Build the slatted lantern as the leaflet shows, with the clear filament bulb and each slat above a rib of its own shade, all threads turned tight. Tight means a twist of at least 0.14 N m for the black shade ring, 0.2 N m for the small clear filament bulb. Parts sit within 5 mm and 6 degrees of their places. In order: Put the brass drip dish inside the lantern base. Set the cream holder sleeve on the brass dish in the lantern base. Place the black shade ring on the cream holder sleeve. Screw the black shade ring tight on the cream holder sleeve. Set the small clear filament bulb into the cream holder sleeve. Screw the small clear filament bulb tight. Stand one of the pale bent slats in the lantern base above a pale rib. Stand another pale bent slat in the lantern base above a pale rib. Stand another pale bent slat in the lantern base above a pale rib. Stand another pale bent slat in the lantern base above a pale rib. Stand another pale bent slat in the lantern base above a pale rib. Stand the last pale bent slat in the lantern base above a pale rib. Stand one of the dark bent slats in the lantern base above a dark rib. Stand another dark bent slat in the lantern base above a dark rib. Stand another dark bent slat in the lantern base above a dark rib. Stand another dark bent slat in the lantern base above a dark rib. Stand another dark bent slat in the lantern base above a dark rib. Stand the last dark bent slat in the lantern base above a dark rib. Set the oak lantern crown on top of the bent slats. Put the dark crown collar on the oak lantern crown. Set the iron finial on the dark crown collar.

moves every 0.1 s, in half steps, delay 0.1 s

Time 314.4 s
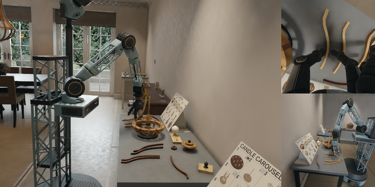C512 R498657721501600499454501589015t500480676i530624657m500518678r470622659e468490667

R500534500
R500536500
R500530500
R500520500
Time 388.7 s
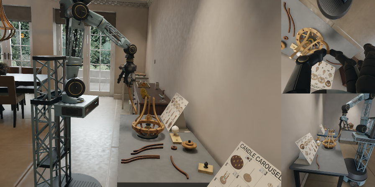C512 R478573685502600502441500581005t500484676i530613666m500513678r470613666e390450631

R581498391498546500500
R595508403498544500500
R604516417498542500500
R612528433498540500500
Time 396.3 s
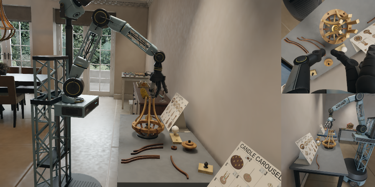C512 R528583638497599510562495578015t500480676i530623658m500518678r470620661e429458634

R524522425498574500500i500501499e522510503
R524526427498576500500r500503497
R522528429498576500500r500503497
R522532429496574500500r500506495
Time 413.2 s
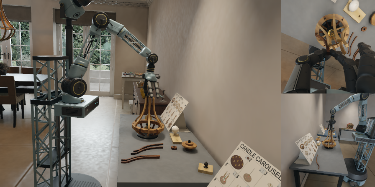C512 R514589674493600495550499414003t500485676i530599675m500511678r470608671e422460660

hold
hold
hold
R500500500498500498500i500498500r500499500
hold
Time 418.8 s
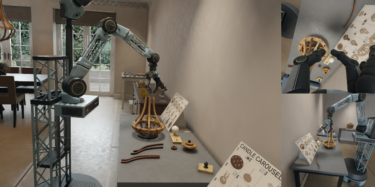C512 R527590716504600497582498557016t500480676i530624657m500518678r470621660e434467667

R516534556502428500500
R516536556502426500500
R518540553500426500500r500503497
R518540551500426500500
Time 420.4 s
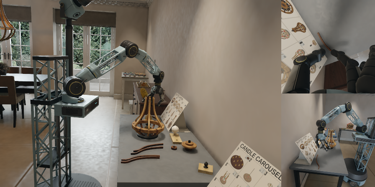C512 R540630760499600501406499535015t500480676i530624657m500518678r470622660e474505681

R514576550500426498500r500504496
R511576546500430498500
R511574544500436498500r500503497
R509562532500448498500
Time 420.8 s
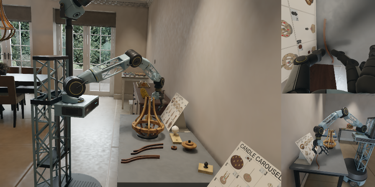C512 R543646771499600500401499483015t500480676i530624657m500518678r470622660e482523687

R505548522502462498500
R504530512502478498500
R502520504r500503497
R500512504
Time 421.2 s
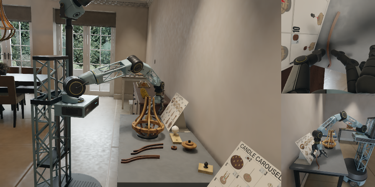C512 R544655775500600500409499459015t500480676i530624657m500518678r470621660e485534690

R500506500500500498500
R500502500r500503497
hold
hold
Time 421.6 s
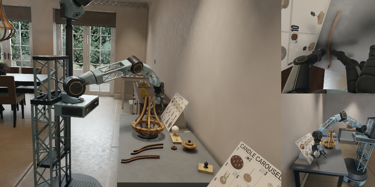C512 R544657775500600500409500459015t500480676i530624657m500518678r470620661e485535691

Rr500503497
hold
R500506498r500503497
R500518498r500503497
R500530498r500503497
R500536500
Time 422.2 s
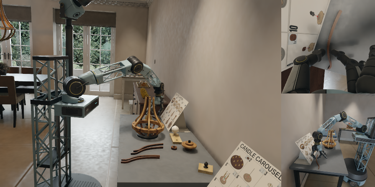C512 R544658775500600500409500459015t500480676i530624657m500518678r470617664e485536691

R500532500r500505496
R500524500r500506495
R500514500
Rr500505496
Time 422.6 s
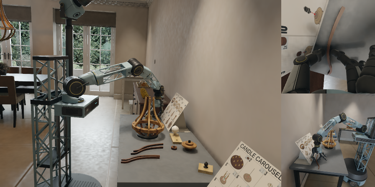C512 R544665775500600500409500459015t500480676i530624657m500518678r470618663e486540692

Rr500505496
Rr500505496
Rr500503497
Rt500504500m500496500
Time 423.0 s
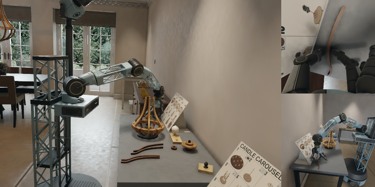C512 R544666775500600500409500459015t500480676i530624657m500518678r470622659e486541692

R500500498t500505500r500502498
R500502498m500495500
R500504500t500505500m500495500
Rt500505500m500499500
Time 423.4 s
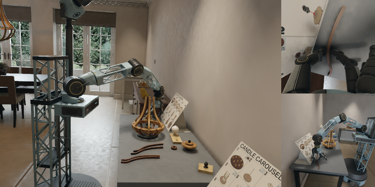C512 R544666775500600500409500459009t500483676i530624657m500515678r470624657e486541692

Rt500503499i500499501m500496498r500499501
R498504500500500502500t500505497i500495505m500490495r500494505
Rt500508496i500493506m500485493r500493506
Ri500493506m500486494r500492506
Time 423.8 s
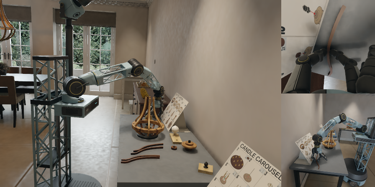C512 R545666775500600500409500459005t500485676i530623659m500513677r470622660e486541692

R498496498t500509497i500492506r500492506
R498486498i500492506m500487495r500492506
R496472496500502500500i500492506r500492505
R492464494500506500500i500492505r500492505
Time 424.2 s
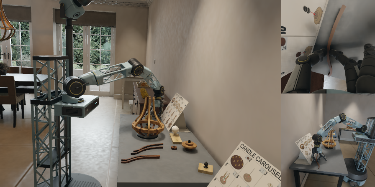C512 R544664775500600500409500460004t500485676i530613667m500513677r470612667e486540692

R475464483500518500500i500492505r500492505
R455466469500530500500i500493504r500492505
R433470454500544500500i500493504r500492505e466406485
R414476447500554502500
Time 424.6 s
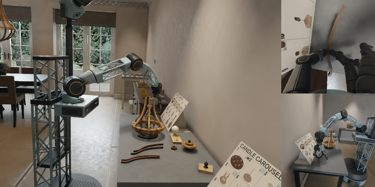C512 R538657770501600500403501475004t500485676i530604672m500513677r470602673e483529689

R406484441498560502500
R406490437498562502500i500497501
R406494439498564502500
R406496439498564502500i500497501
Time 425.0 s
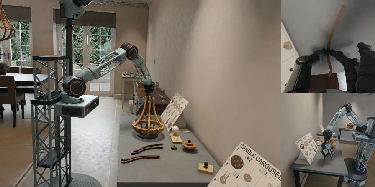C512 R518654758501600500402501519004t500485676i530599675m500513677r470598675e473509687

R408500441500564502500i500496501
R408504439500564502500
R406510439498562502500
R406514441498560502500
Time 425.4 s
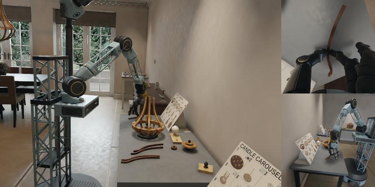C512 R499655745501600501421500562004t500485676i530594676m500513677r470598675e461495687

R416520447498554500500
R431526452498546500500
R453530467498532502500
R473532483500518502500
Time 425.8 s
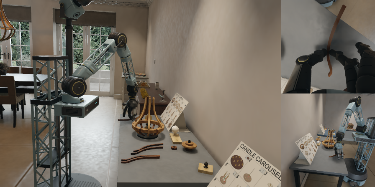C512 R482660735501600500449501586004t500485676i530594676m500513677r470598675e450489691

R490530492
R496526498
R500516500498500500500
hold
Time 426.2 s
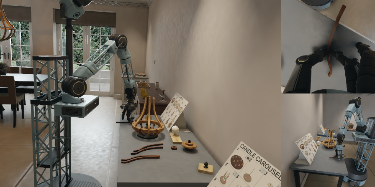C512 R480666733501600500454500589004t500485676i530594676m500513677r470598675e451492694

hold
hold
Rt500508497m500489496
R500502500t500503498m500495498
R500500500t500499500m500499500
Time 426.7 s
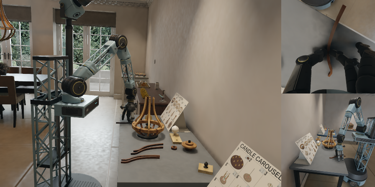C512 R480666734501600499454501589005t500485676i530594676m500513677r470598675e450492695

R500496500m500501500
R500486500t500499500
R500476500502502500500t500499500m500501500e486482490
R496470498502514500500t500498500i500502499m500502500r500502499e480478491
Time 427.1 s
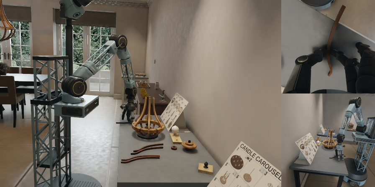C512 R480665734501600499454501589008t500484676i530594676m500515678r470598675e450492695

R494470498500528500500t500494500i500516492m500506500r500514492
R490474496500546500500t500493500i500520489m500506500r500520487
R486474496500562500500r500518488
R482476495500572500500i500516489r500513490
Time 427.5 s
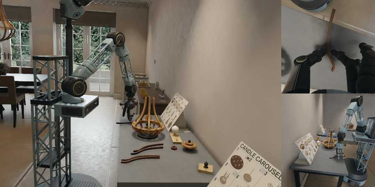C512 R479659733501600500472500596016t500480676i530607670m500519678r470610669e445487693

R480478495500574500500r500508493
R480482495500574502500i500509493r500505495
R480484495500574502500r500503497
R478486493500574500500r500505496
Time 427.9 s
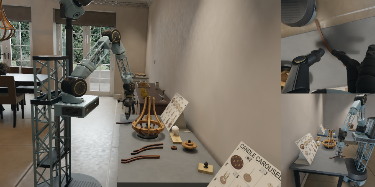C512 R475655732500600500525500597021t500476676i530623659m500521678r470621661e436483696

R478488495500574500500i500501499
R478490495500574500500e451494522
R480492493500574500500r500501499
R478494493500574500500
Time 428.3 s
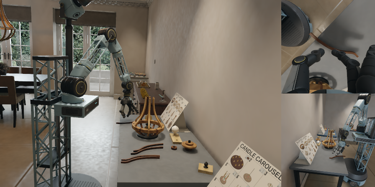C512 R470652731500600501572499569021t500476676i530624658m500521678r470625657e427481699

R478496493500574500500i500502498
R478500495500574500500
R476502495500574500500
R478504493500574502500
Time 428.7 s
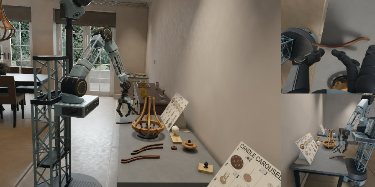C512 R466651730500600501598500521021t500476676i530623659m500521678r470625657e418480703

R480504493500574502500
R478508493498574500500
R476510495498574500500e457514529
R478512495500574500500e461514529
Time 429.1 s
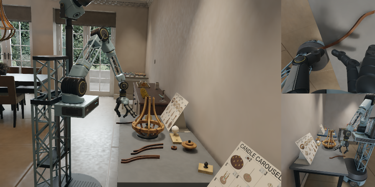C512 R461652729500600501594501467021t500476676i530623659m500521678r470625657e411482707

R482512495500574500500
R480516493500574500500
R478520495500574500500
R480522495500572500500
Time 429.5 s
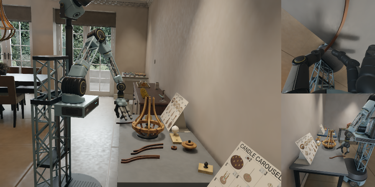C512 R456655728499600501563501422021t500476676i530623659m500521678r470625657e403485713

R482524495500568500500
R486524496500558500500e483524525
R490524496500544500500e489524524
R494532498500522500500e507524522
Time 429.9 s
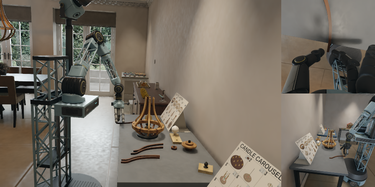C512 R453660727499600501523501403021t500476676i530623659m500521678r470625657e399489718

R498536498500506500500
R500530498
R500518500
R498510500
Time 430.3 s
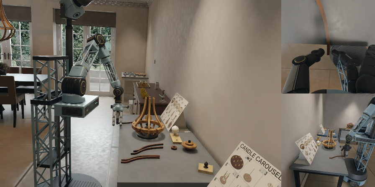C512 R452667727499600501508501400021t500476676i530623659m500521678r470625657e402494722

R500506500
hold
hold
hold
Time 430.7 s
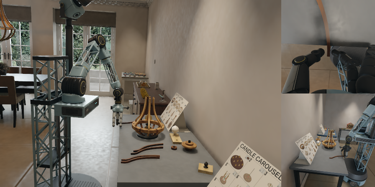C512 R452669727499600501509501400021t500476676i530623659m500521678r470625657e403495723

Rt500503500i500502498m500497500
Rt500505500m500496500
Rm500496500
Rt500505500m500495500
Rt500505500m500496500
Rt500505500m500495500
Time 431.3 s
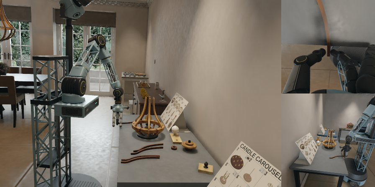C512 R452669727499600501509501400013t500481676i530622660m500517678r470625657e403495723

Rt500505500m500495500
Rt500501500m500499500
Rt500502499i500501499m500497498r500497502
Ri500499501r500495504
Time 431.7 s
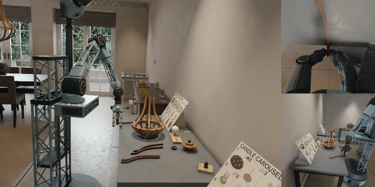C512 R452669727499600501509501400006t500484676i530622660m500514679r470625657e403495723

R500494500t500504499i500498501m500495498r500493505
R500482500t500503499i500498501r500494505
R502468500
R504458500i500495504r500496503
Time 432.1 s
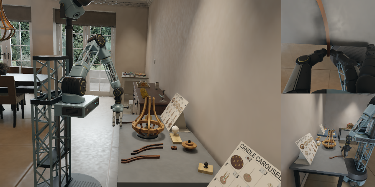C512 R452667727499600501509501400006t500485676i530619662m500514678r470618662e402494722

R510440502
R518418501
R528404503e455454459
R538400503500500500500e461460461
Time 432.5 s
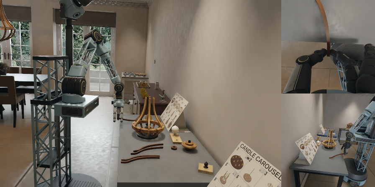C512 R454654727499600501509501400006t500485676i530614665m500514678r470614665e395487716

R550404504i500499501r500499501e475466465
R560408506e489472470
R570416508e501482478
R578422510i500501499e512490486
